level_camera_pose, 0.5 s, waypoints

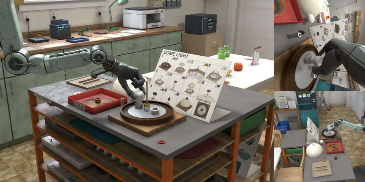R 1 489 1435, 51 79 -35, 56 0 83, 37, tips 19 17 149, 20 95 150, 8 52 90, -13 48 79. Base. Camera 606, 0 31 95, 100 1 0
R500622609551579465556500583037t500500500i500500500m500500500r500500500 B500500500

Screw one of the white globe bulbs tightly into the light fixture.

R500622608561579492512500599035t500503500i500497500
